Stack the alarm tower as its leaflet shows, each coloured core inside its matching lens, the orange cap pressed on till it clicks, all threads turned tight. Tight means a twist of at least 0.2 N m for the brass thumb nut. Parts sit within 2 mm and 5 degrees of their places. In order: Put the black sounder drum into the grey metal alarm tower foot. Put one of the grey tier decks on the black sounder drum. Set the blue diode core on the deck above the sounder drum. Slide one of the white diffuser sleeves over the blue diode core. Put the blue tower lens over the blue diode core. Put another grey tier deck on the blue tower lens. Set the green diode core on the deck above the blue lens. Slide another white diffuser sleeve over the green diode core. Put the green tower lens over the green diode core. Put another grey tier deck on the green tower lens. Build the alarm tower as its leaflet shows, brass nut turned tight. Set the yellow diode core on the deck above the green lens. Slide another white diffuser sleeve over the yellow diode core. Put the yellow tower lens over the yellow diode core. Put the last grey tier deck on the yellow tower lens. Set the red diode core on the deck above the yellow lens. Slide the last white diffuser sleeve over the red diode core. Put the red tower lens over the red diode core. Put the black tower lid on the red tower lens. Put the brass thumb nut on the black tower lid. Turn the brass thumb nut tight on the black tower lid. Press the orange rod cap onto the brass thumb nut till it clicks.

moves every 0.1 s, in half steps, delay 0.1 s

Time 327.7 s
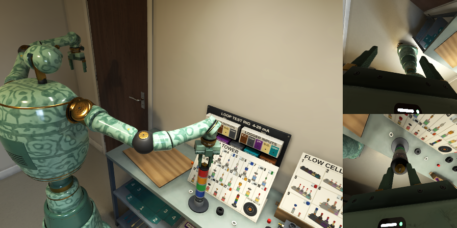C527 R546665440500600500600500509035e477618418 L337609618500600501592500460110e283572573

R500500500502388502500
R500498500500386502500
R500498500500384500500
R498500498500386500500
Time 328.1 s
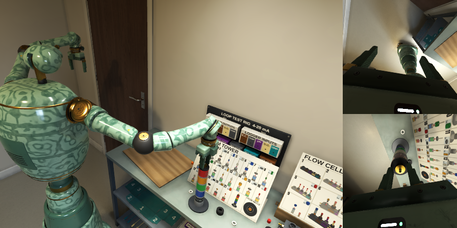C527 R546664441500600500562500579035e477619419 L337609618500600501592500460110e283572573

R498500500500386502500
R500500500500386502500
R500500500500386500500
R500500498500386500500
